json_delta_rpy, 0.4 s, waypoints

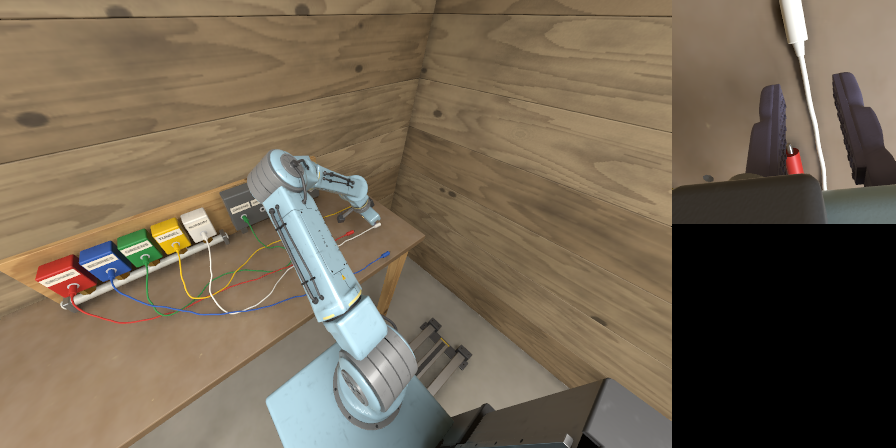R 461 -363 62, -5 -44 -89, -100 10 0, 27. Base. Camera 6 136 665, 58 -43 -69, -60 -80 0

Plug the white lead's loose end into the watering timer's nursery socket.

{"arm": {"position": {"x": -3.2, "y": -33.1, "z": -45.9}, "rotation": {"roll": 0.3, "pitch": -0.2, "yaw": 1.5}}, "base": {"forward": 0.0, "left": 0.1, "turn_left": 0.0}}
